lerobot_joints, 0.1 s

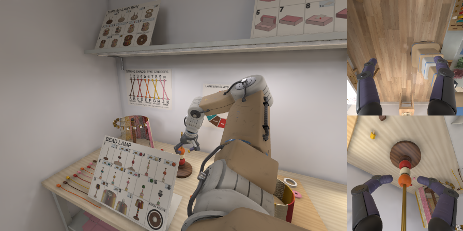R joints 27 121 -54 100 -45 8 48, 229 -712 160, 24 -27 -93, 74 67 0, 50, tips 0 -34 131, 0 33 132. L joints 139 27 -137 75 -84 45 -148, 435 362 296, 0 0 -100, 0 -100 0, 126, tips 0 75 146, 0 -74 147. Torso joints 481. Base. Head -69 19. Camera 55 -89 593, 34 -88 -33, -93 -36 0
{"right_j1.pos": 26.7, "right_j2.pos": 121.3, "right_j3.pos": -53.6, "right_j4.pos": 100.3, "right_j5.pos": -45.3, "right_j6.pos": 7.8, "right_j7.pos": 47.8, "right_grip.pos": 40, "right_thumb_x.pos": 0.0, "right_thumb_y.pos": -33.8, "right_thumb_z.pos": 131.5, "right_index_x.pos": 0.0, "right_index_y.pos": 32.8, "right_index_z.pos": 132.2, "left_j1.pos": 139.2, "left_j2.pos": 27.3, "left_j3.pos": -137.0, "left_j4.pos": 74.9, "left_j5.pos": -83.5, "left_j6.pos": 44.7, "left_j7.pos": -147.6, "left_grip.pos": 100, "left_thumb_x.pos": 0.0, "left_thumb_y.pos": 74.6, "left_thumb_z.pos": 146.0, "left_index_x.pos": 0.0, "left_index_y.pos": -74.1, "left_index_z.pos": 146.5, "t1.pos": 481.0, "forward.pos": 0.0, "left.pos": 0.0, "turn_left.pos": 0.0, "pan.pos": -68.7, "tilt.pos": 18.9}

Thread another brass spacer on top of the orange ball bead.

{"right_j1.pos": 26.9, "right_j2.pos": 121.4, "right_j3.pos": -53.9, "right_j4.pos": 100.4, "right_j5.pos": -45.2, "right_j6.pos": 7.8, "right_j7.pos": 47.8, "right_grip.pos": 40, "right_thumb_x.pos": 0.0, "right_thumb_y.pos": -34.2, "right_thumb_z.pos": 131.3, "right_index_x.pos": 0.0, "right_index_y.pos": 32.7, "right_index_z.pos": 132.3, "left_j1.pos": 139.5, "left_j2.pos": 27.5, "left_j3.pos": -136.9, "left_j4.pos": 75.3, "left_j5.pos": -83.6, "left_j6.pos": 44.6, "left_j7.pos": -147.4, "left_grip.pos": 100, "left_thumb_x.pos": 0.0, "left_thumb_y.pos": 74.6, "left_thumb_z.pos": 146.0, "left_index_x.pos": 0.0, "left_index_y.pos": -74.1, "left_index_z.pos": 146.5, "t1.pos": 481.0, "forward.pos": -4.5, "left.pos": 0.1, "turn_left.pos": 0.0, "pan.pos": -68.7, "tilt.pos": 19.1}
